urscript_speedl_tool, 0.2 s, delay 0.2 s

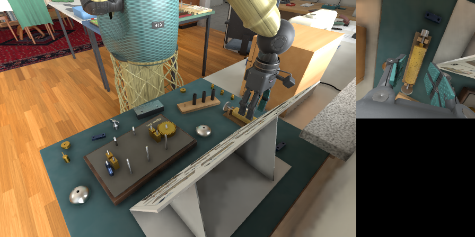R 246 394 505, 0 100 0, -77 0 -64, 56. Base. Camera 470, 0 65 76, 100 1 0

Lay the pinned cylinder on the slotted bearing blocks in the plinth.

speedl(in_tool([-0.007, -0.002, 0.024, 0.00, 0.00, 0.00]), a=5)
rq_move(127)
set_base([0.000, 0.000, 0.00])
